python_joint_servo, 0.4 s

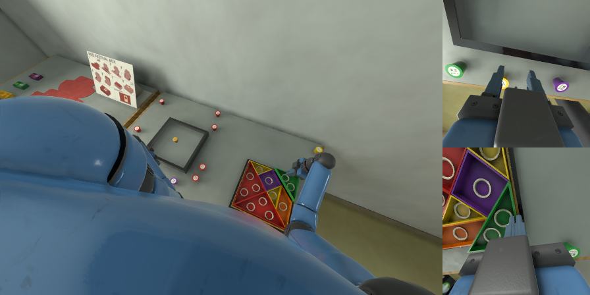R joints 6 11 90 15 -102 -93, 502 -204 68, 0 26 -97, 100 0 0, 2. L joints 64 -1 107 2 -106 -62, 241 522 73, 3 -1 -100, 1 -100 1, 51. Torso joints 722. Base. Camera 91 27 850, 45 20 -87, 41 -91 0
right.servo_j([0.110, 0.191, 1.579, 0.270, -1.789, -1.624])
right.gripper.move(0.002)
left.servo_j([1.109, -0.019, 1.875, 0.037, -1.854, -1.086])
left.gripper.move(0.051)
torso.move(0.722)
base.move(0.000, 0.000, 0.000)

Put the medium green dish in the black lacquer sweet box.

right.servo_j([0.109, 0.193, 1.577, 0.268, -1.789, -1.622])
right.gripper.move(0.000)
left.servo_j([1.267, -0.010, 1.814, -0.001, -1.812, -1.252])
